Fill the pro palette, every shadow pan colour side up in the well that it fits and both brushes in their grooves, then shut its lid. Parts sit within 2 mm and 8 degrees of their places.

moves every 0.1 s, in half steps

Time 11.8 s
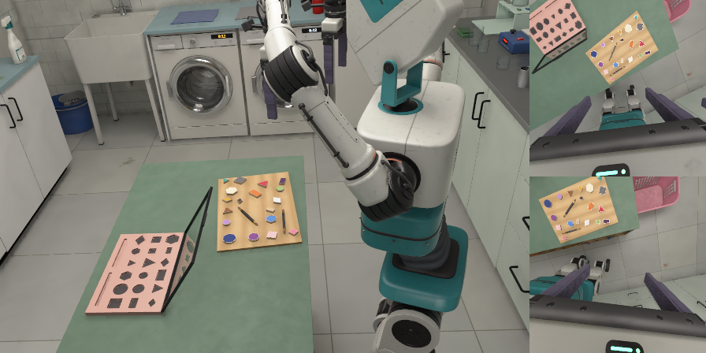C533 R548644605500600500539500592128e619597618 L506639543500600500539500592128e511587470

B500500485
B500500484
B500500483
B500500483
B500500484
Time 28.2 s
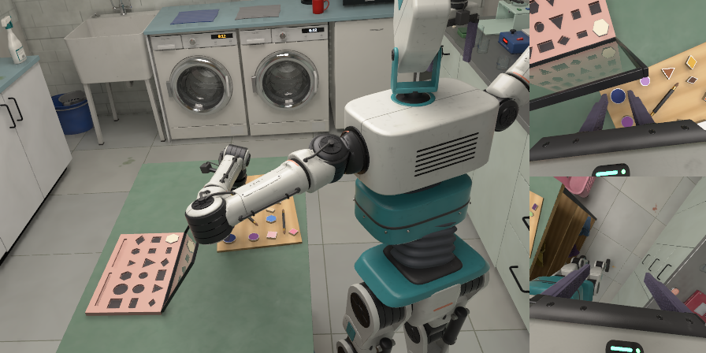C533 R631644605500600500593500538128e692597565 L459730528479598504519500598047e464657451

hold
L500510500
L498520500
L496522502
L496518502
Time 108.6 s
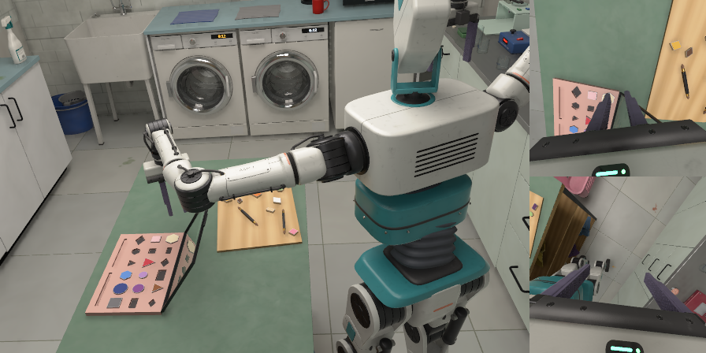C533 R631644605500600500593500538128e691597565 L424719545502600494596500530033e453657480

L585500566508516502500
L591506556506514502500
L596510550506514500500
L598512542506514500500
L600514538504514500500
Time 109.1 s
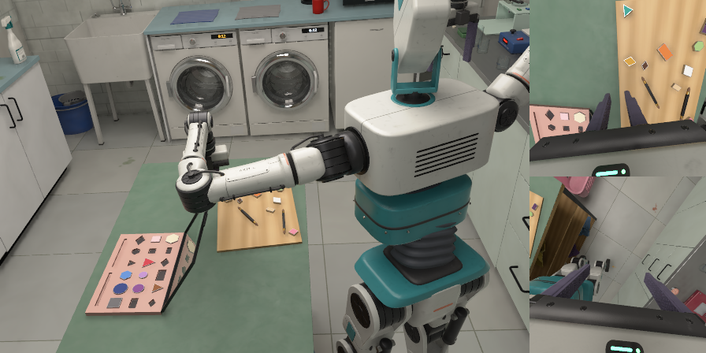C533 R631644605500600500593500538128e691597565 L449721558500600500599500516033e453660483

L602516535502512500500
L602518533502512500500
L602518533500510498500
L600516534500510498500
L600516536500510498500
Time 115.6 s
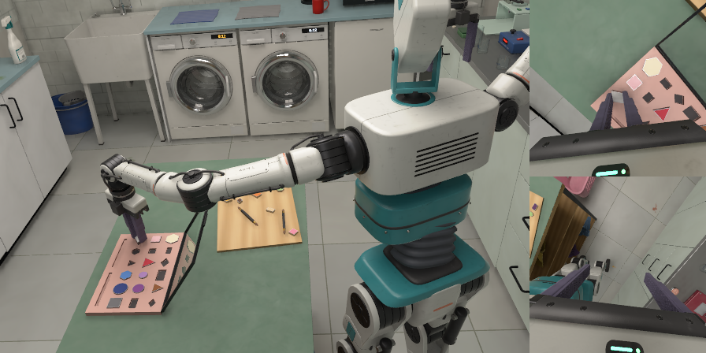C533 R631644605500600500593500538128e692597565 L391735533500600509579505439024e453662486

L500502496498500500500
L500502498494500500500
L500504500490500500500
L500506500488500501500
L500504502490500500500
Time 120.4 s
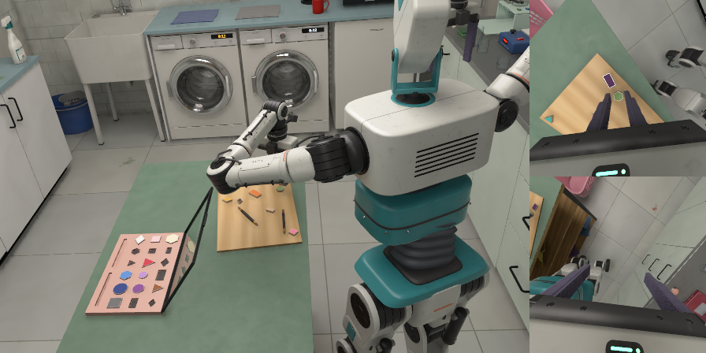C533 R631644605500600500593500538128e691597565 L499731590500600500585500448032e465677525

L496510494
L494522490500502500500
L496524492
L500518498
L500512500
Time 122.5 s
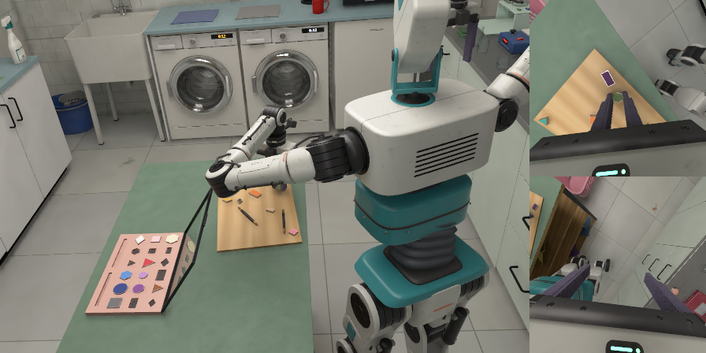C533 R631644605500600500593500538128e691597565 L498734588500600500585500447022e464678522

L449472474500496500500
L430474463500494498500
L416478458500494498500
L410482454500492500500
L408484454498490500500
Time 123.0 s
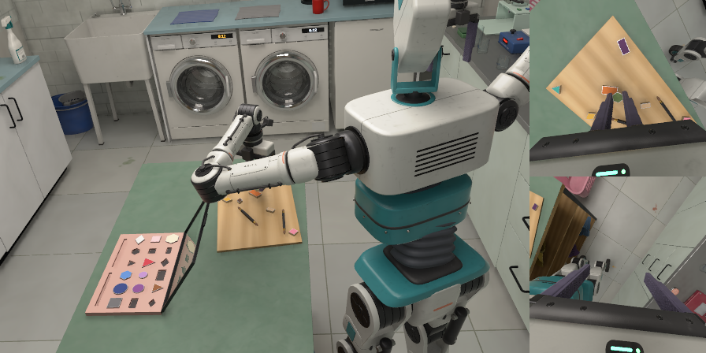C533 R631644605500600500593500538128e692597565 L478728578501600500588499452022e457671507

L408486456498490500500
L408488456500490500500
L408490454500490500500
L408492452502488502500
L408494452502486502500
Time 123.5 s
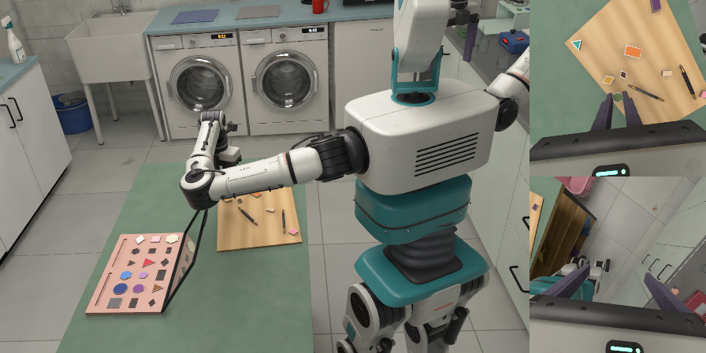C533 R631644605500600500593500538128e692597565 L453724566501600501592499461022e453664491

L408496452502484502500
L410498450502484502500
L412500448502484502500
L411502446502484502500
L413504444504484504500
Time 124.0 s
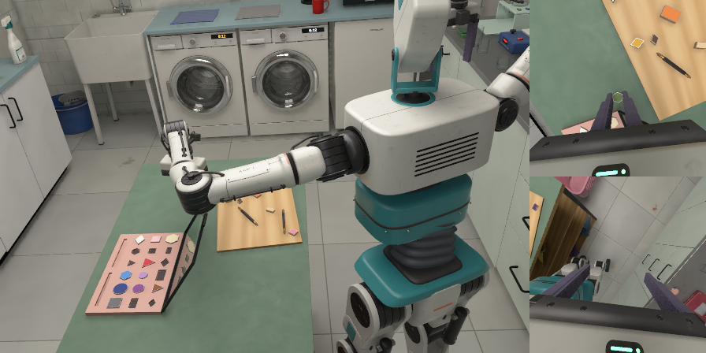C533 R631644605500600500593500538128e692597565 L428724552500600503597500475022e453659480

L415508440504484504500
L417508438504484504500
L421512435506486504500
L421514433506488504500
L423516433504488504500
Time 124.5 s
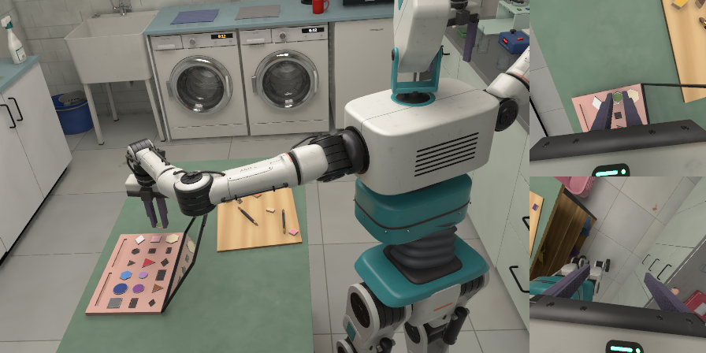C533 R631644605500600500593500538128e692597565 L406727535497600508599504489022e455654472

L427516435504490504500
L437516443504492504500
L450516456502494504500
L469516473
L485512487500498502500
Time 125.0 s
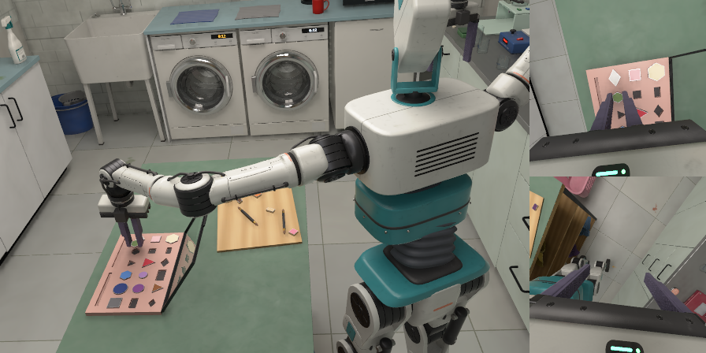C533 R631644605500600500593500538128e692597565 L391731522495599511600506495022e455654471

L496506494
hold
L500500502
hold
L500502500
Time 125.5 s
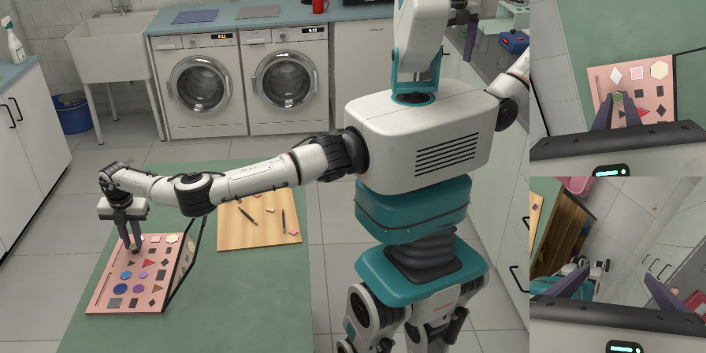C533 R631644605500600500593500538128e692597565 L390732521494599511600507496022e455654471

L500506500
L500512498
L502514500
L502510500
L502506498
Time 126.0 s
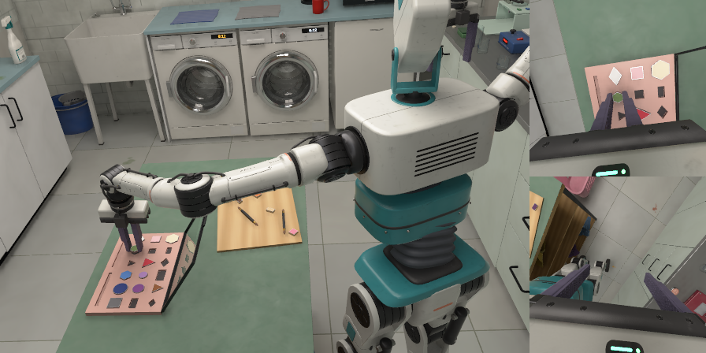C533 R631644605500600500593500538128e692597565 L390735521494599511600507496022e455655471

L502502496500500498500
L500502496496500496500
L500502498492500496500
L500504500488500495500
L498504500488500495500
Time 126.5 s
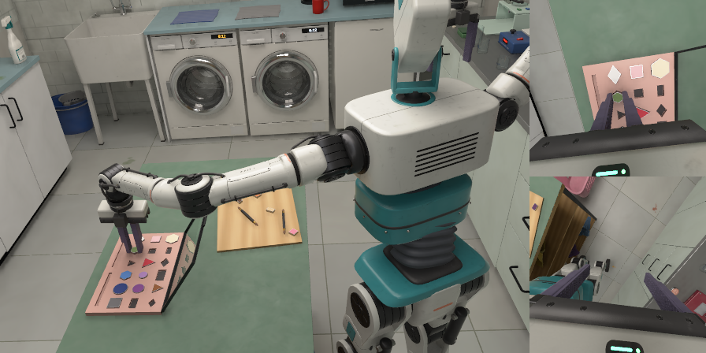C533 R631644605500600500593500538128e692597565 L390735520497600505600503496022e454658475

L500504502490500494500
L500504502494500496500
hold
L500500500498500500500
hold
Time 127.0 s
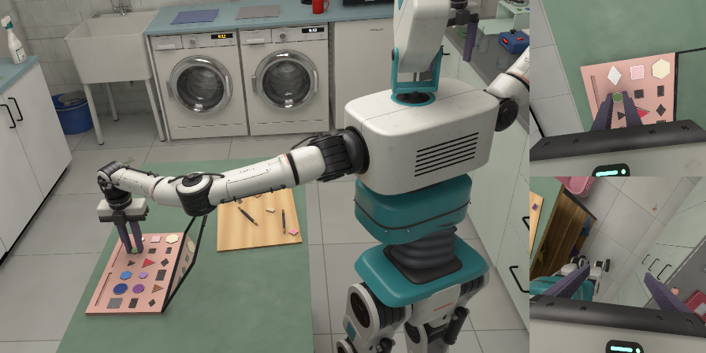C533 R631644605500600500593500538128e692597565 L390736521500600500600500496022e454661481

hold
L500500500500500500510
L500500500500500500508
hold
hold
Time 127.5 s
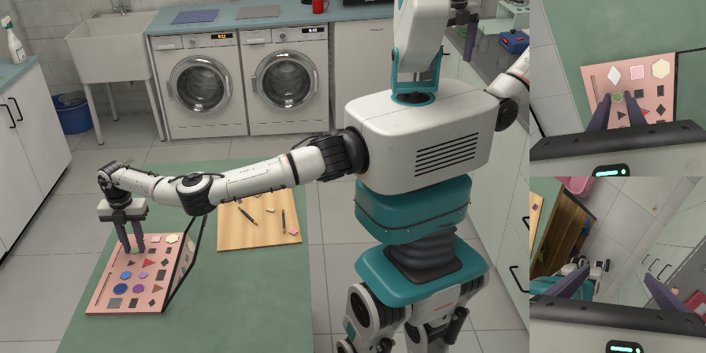C533 R631644605500600500593500538128e692597565 L390736521500600500600500496031e454661481

hold
hold
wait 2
L502490502
L506480506
L521470519500496500500
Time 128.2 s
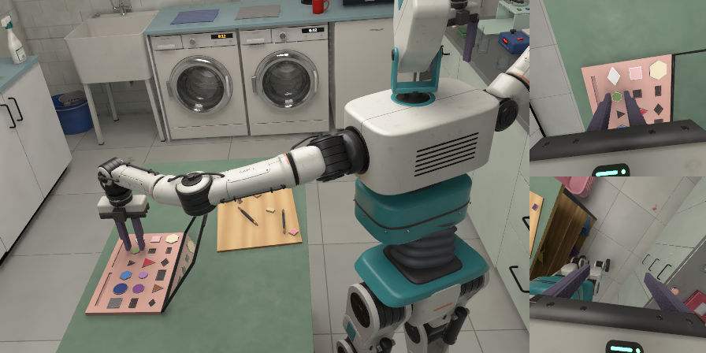C533 R631644605500600500593500538128e692597565 L391733522500600500600500496030e454660480

L542466534502492500500
L560466551502488500500
L573470561500482500500
L579478567500478498500e500486494
L581482566500476498500e500494502
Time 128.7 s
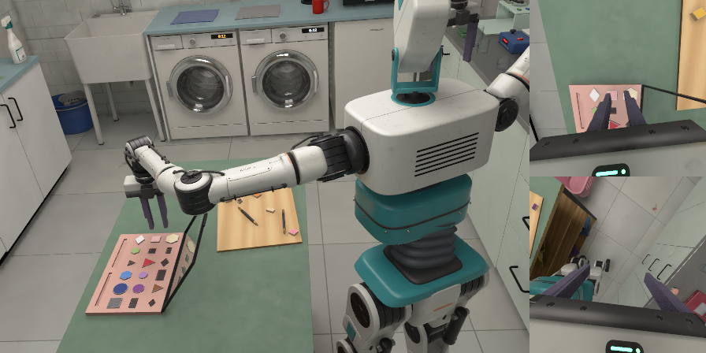C533 R631644605500600500593500538128e692597565 L409725537499600500599501511030e454656476

L581484566502476498500
L585490566502474498500
L585494566500472498500
L585496566500472498500
L585500564500472498500
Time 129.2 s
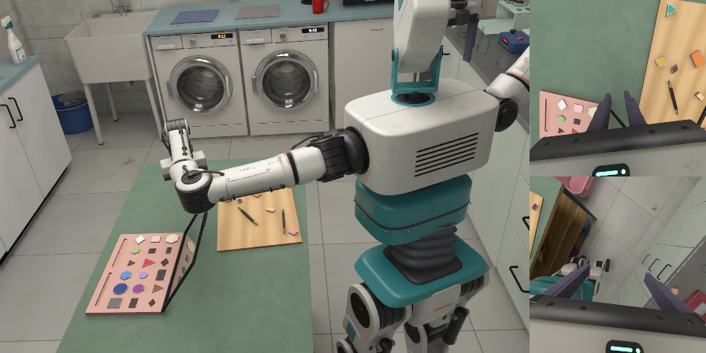C533 R631644605500600500593500538128e691597565 L433723555499600500593501536030e453659481

L585502562502472498500
L587504562502474498500
L587506562500474498500
L587508562500474498500e505524558
L587512560500476498500e507522564
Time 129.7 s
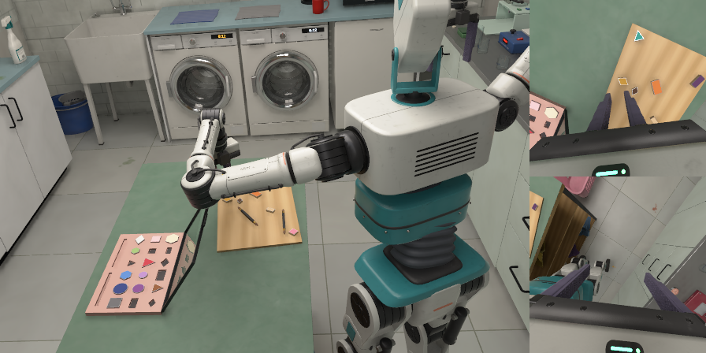C533 R631644605500600500593500538128e692597565 L456724571500600501582500558030e454665495

L585514560500476500500e511524568
L585516558500478500500
L570518549500482498500
L554520538500488498500
L533518523500494500500
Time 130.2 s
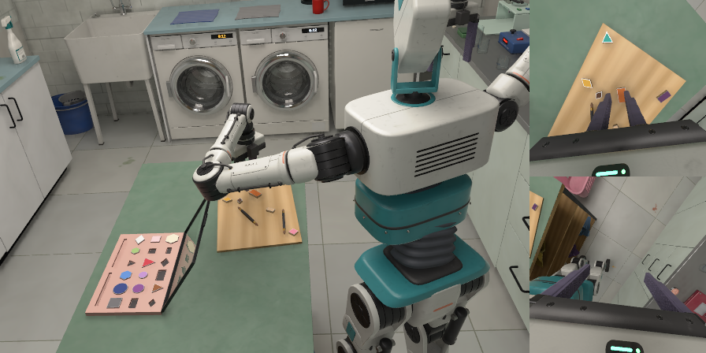C533 R631644605500600500593500538128e691597565 L475729584500600500571500570030e458672511

L517514511
L506508504502498500500
hold
hold
hold
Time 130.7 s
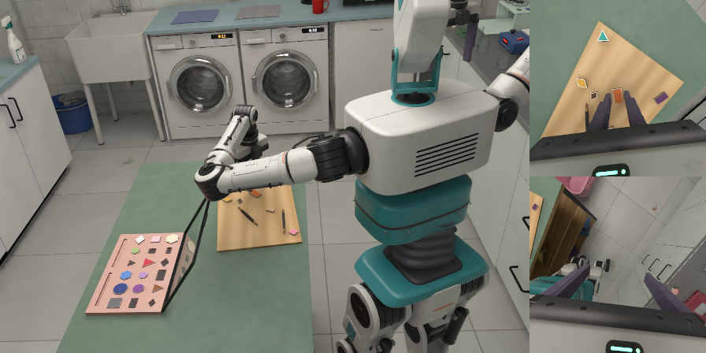C533 R631644605500600500593500538128e691597565 L476731585500600501570500571030e459673513

L504510496
L508520494
L504522494
L500518498
L500514500
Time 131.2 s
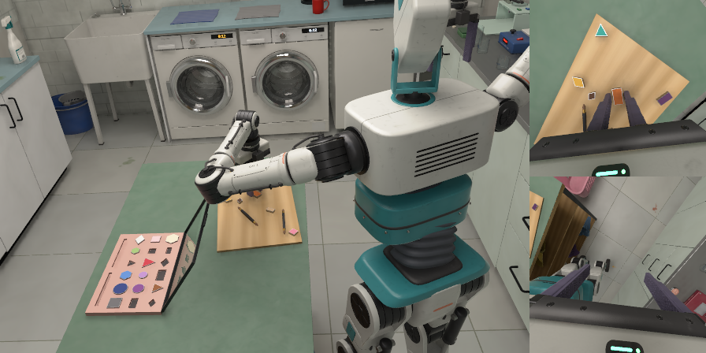C533 R631644605500600500593500538128e692597565 L477735584500600501570500571030e459675511

L500510500
hold
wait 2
L500500500500500500470
hold
hold
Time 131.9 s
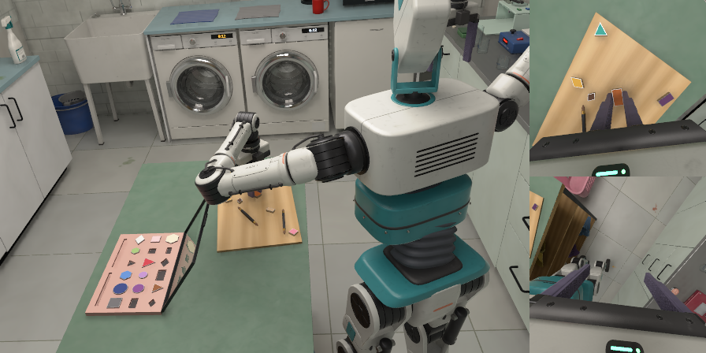C533 R631644605500600500593500538128e692597565 L477736584500600501570500571022e459675511

hold
hold
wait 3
L500488500
L494478496500502500500
L475468483500504500500
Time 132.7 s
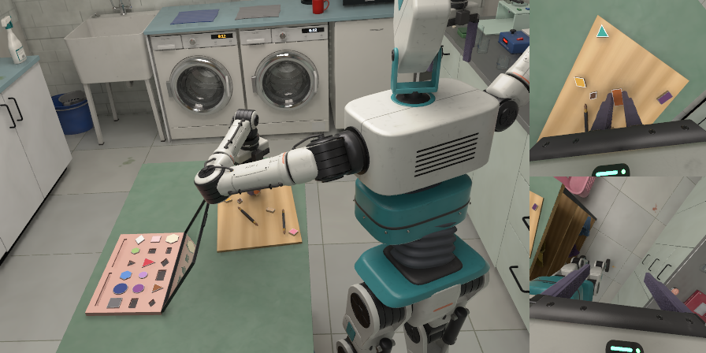C533 R631644605500600500593500538128e691597565 L476733583500600501571500570022e459674511

L455464470500508500500
L434464457500512500500
L420468448502516500500
L413470446502518500500
L413472446500520500500
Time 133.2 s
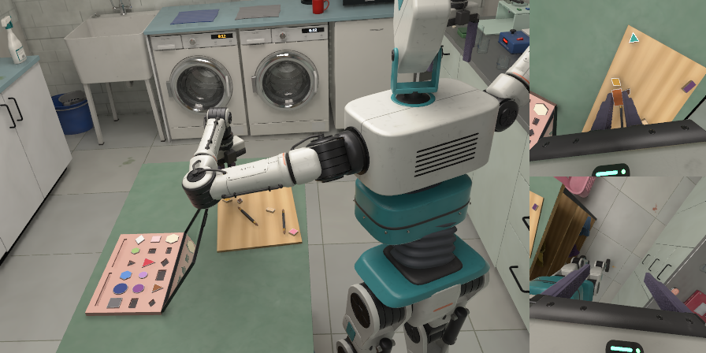C533 R631644605500600500593500538128e692597565 L456724571500600502580499560022e454667496

L413476444500522500500
L411478442500522500500
L415480438500524500500
L419482434500526500500
L423488427498526500500
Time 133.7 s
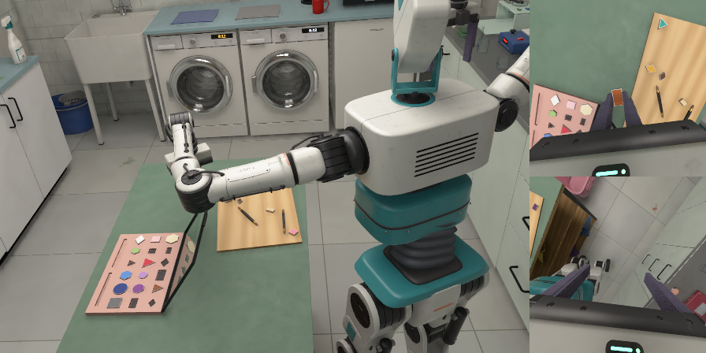C533 R631644605500600500593500538128e692597565 L433718554502600502591498540022e453659482

L426492423498526498500
L436498417498528498500
L446506408498528498500
L458516404496526498500
L467522399496526496500
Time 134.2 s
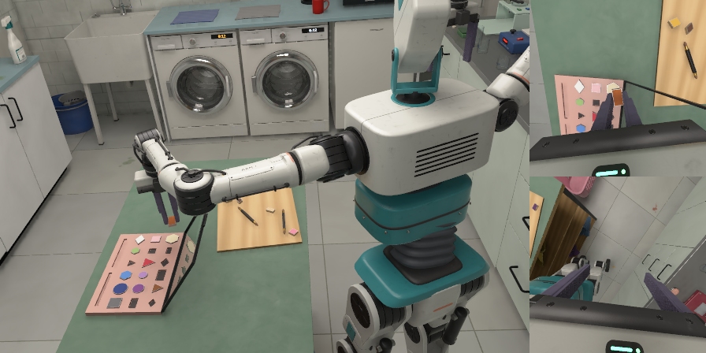C533 R631644605500600500593500538128e692597565 L418720530504600499599496516022e455651469

L477528399496524496500
L485530399498520496500
L491532396498518496500e524460455
L495532398498516496500e522470461
L498528416498512498500
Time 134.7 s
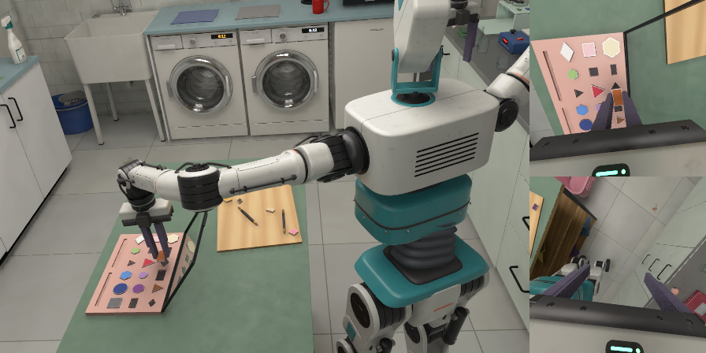C533 R631644605500600500593500538128e692597565 L415729502508600496600492499022e461640456

L499524434496508498500
L500518458
L499512478
L498506492500502500500
L500502498
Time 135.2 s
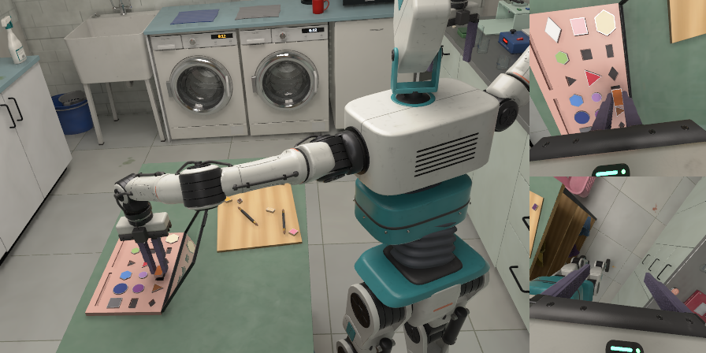C533 R631644605500600500593500538128e692597565 L414732494508600495600491495022e463637454

hold
hold
L500506502
L500514502
L500514502
L500510502
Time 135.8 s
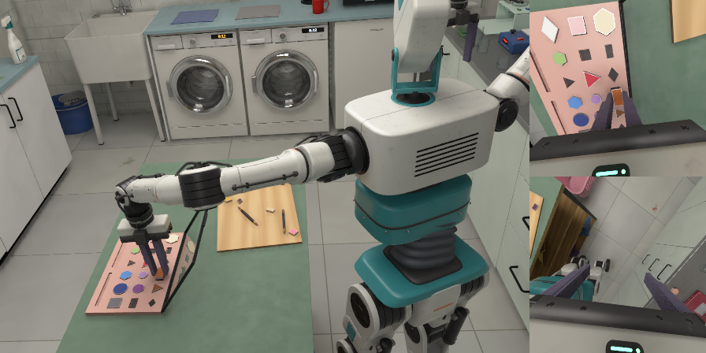C533 R631644605500600500593500538128e692597565 L415734494509599495599491495022e463638454

L498506502
L498502502
L498500502502500504500
L498502502504500506500
L500504502506500508500
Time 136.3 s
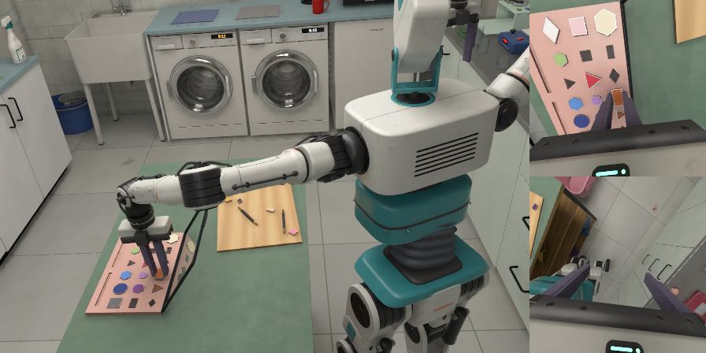C533 R631644605500600500593500538128e692597565 L414735495506600496600494495022e463638454

L500504500506500510500
L502504500504500508500
L502504500504500506500
L500502500502500502500
hold
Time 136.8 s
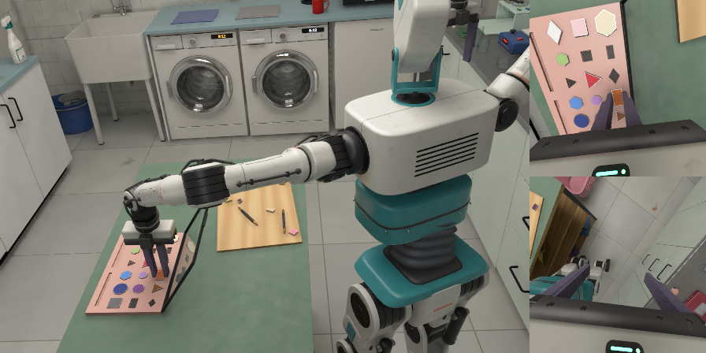C533 R631644605500600500593500538128e692597565 L414736495500600500600500495022e465635451

hold
L500500500500500500510
L500500500500500500508
hold
hold
hold
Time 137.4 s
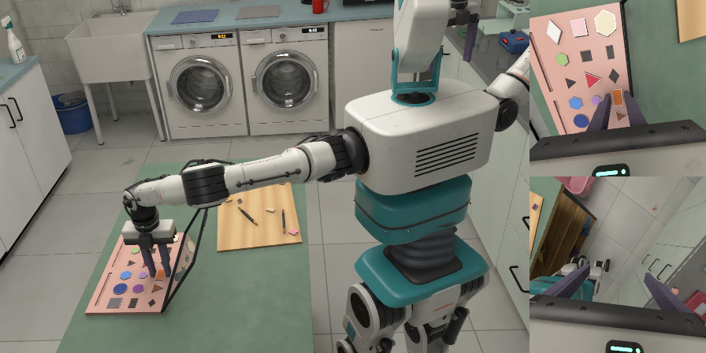C533 R631644605500600500593500538128e692597565 L414736495500600500600500495029e465635451

hold
hold
hold
L500490504
L500480510
L499474532
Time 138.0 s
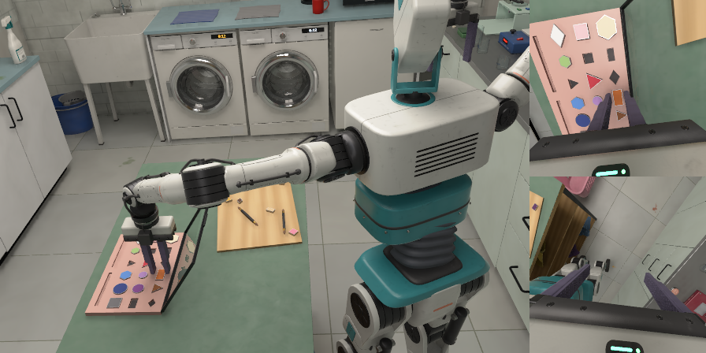C533 R631644605500600500593500538128e692597565 L414733496500600500600500495030e465634451

L499472558500498502500
L500474584
L500476598500498502500
L505480604
L507480606502496502500
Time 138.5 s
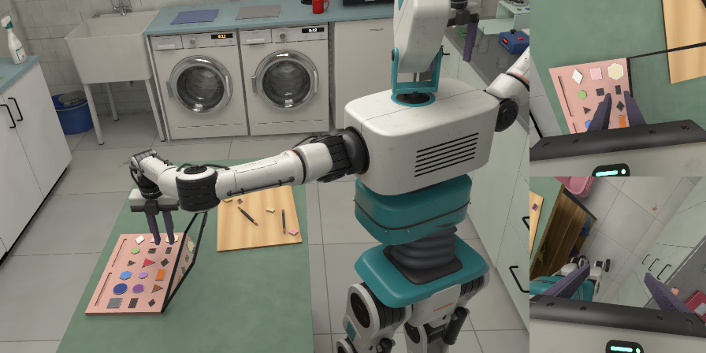C533 R631644605500600500593500538128e692597565 L415727521499600500600501497030e459643459

L509482606502496502500
L513484606500496502500
L519488605500496502500
L527490605502494502500
L533492601502494502500
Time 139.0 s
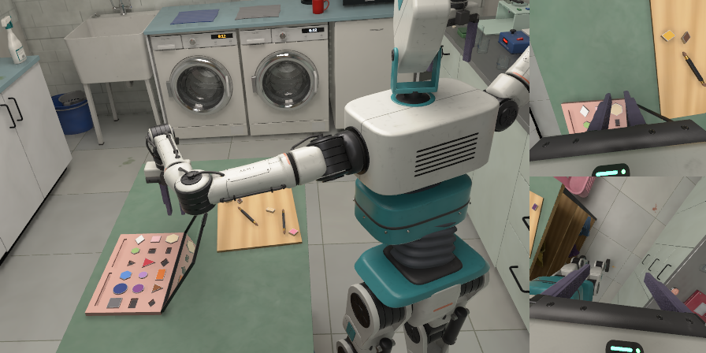C533 R631644605500600500593500538128e692597565 L420723550497600501600503502030e454657478

L538494598500494502500
L544500598500494502500e499526578
L548504596500492500500e504520580
L548506594500492500500
L550510594500494498500
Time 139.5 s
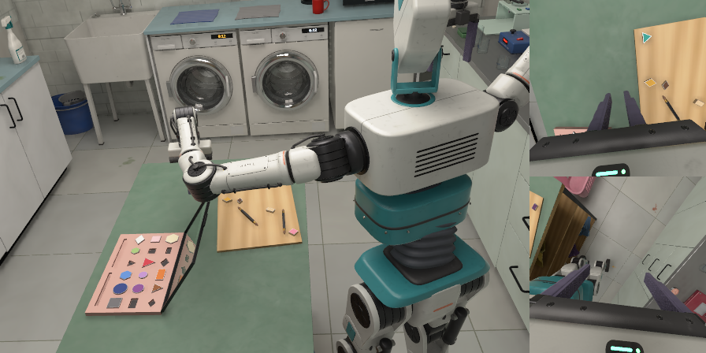C533 R631644605500600500593500538128e691597565 L433723576497600501600503509030e454665501

L552514594502494498500
L552514594500494498500
L550516594500496498500
L550516590500498498500
L543518576500498498500
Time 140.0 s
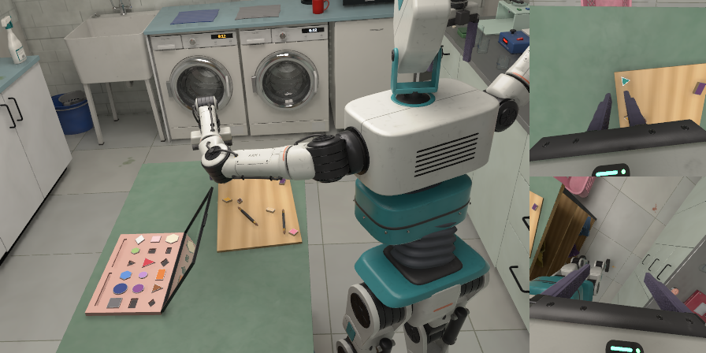C533 R631644605500600500593500538128e691597565 L447728601500600500599500513030e462669526

L533516561502498500500
L520514537502498500500
L509512518
L504508506
hold
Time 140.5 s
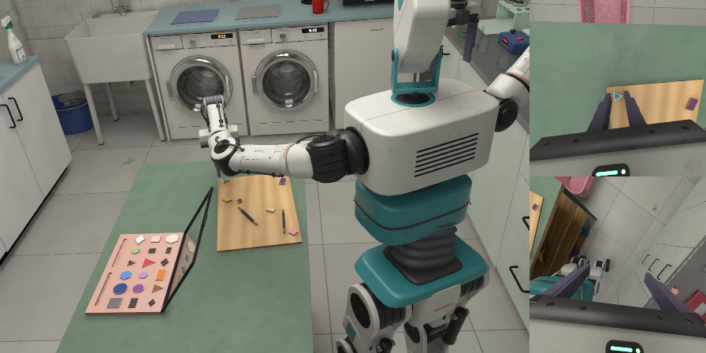C533 R631644605500600500593500538128e691597565 L451731608500600500599500514030e468669535

L500500500
hold
hold
L500510494
L502520490
L502524492
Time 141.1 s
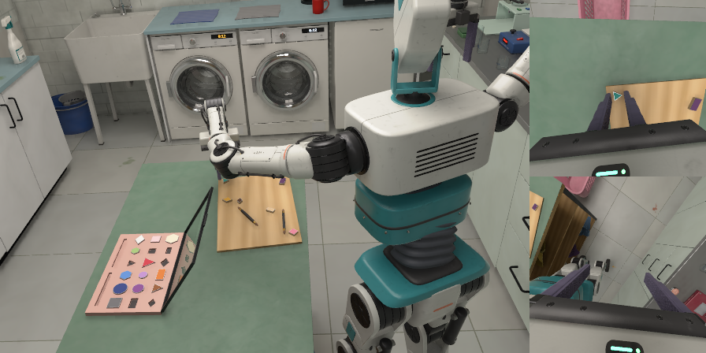C533 R631644605500600500593500538128e691597565 L451733606500600500599500514030e467670533

L502520498
L500514500
L500508500
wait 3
L500500500500500500471
hold
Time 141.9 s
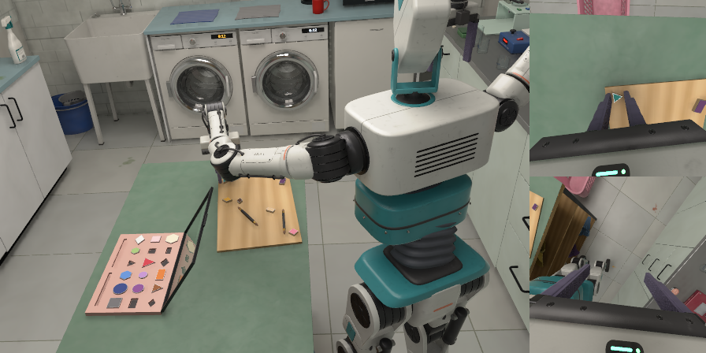C533 R631644605500600500593500538128e691597565 L451736606500600500599500514030e467672533

hold
hold
hold
hold
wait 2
L500490500
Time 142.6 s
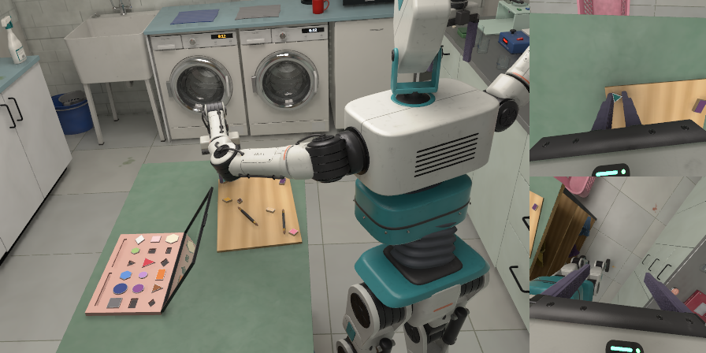C533 R631644605500600500593500538128e691597565 L451736606500600500599500514020e467672533

L498478496
L487466479
L474460459500502502500e470480459
L461464436500504502500
L452472420498504502500
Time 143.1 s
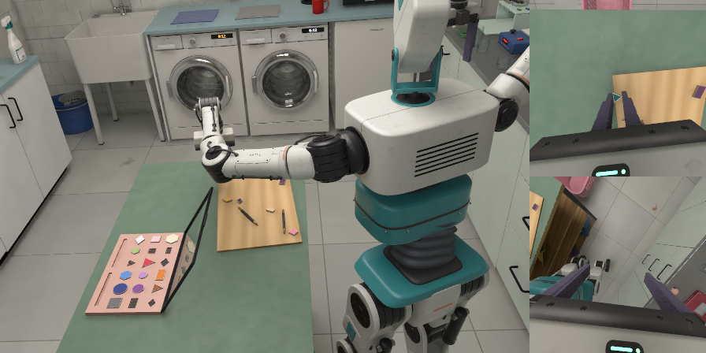C533 R631644605500600500593500538128e691597565 L446728598498600501599501512020e461668524

L448482412498504502500
L446486410500506502500
L446492410500506502500
L446494412498504502500
L446496412498504502500
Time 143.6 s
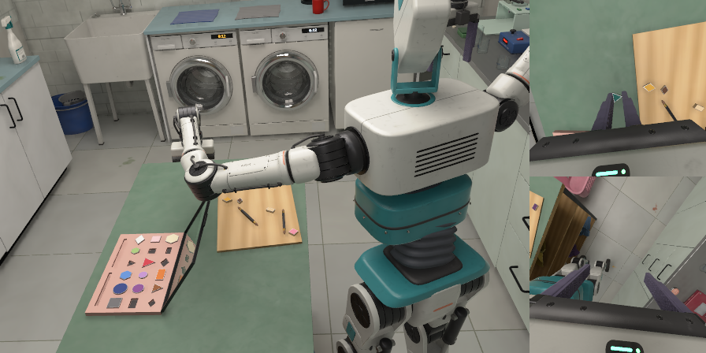C533 R631644605500600500593500538128e692597565 L431724574496600501600504508020e454666502

L446498412500504502500
L446500410500504502500
L446500410498506502500
L446502412498506502500
L446504412498504504500
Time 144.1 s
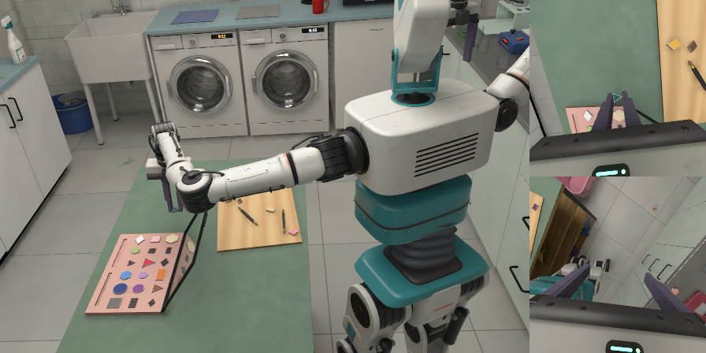C533 R631644605500600500593500538128e692597565 L416724550494600500600506503020e453659482

L446506410500504504500
L446506410500504504500
L444508412500504504500
L444512412500504502500
L446514412498504502500
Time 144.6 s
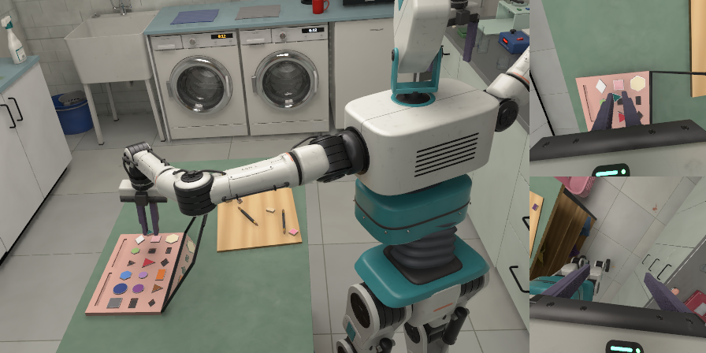C533 R631644605500600500593500538128e692597565 L401726525491600501600509499020e456651468

L448516416498504504500
L455520430500504504500
L464520446500504502500
L478518467
L491514484498500502500
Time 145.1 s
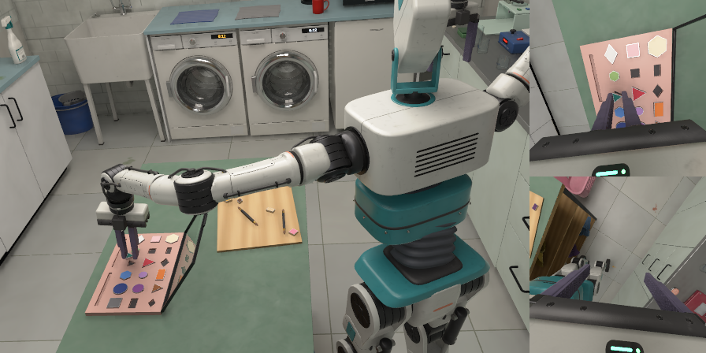C533 R631644605500600500593500538128e692597565 L390731509490599501599510495020e457648465

L496508496
hold
L500500500
hold
hold
L502506500
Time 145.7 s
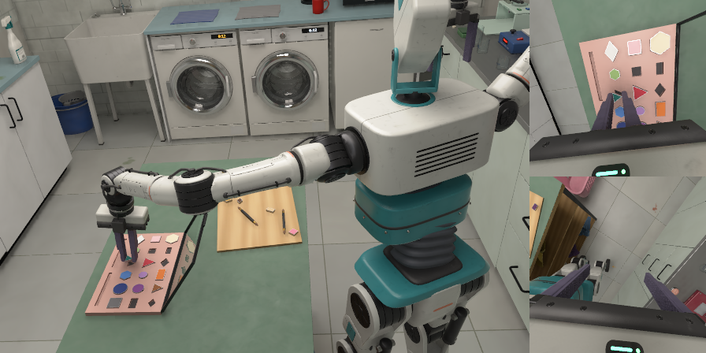C533 R631644605500600500593500538128e691597565 L390732508488599500599512495020e457648465

L502514502
L502514502
L502510500
hold
L504502500
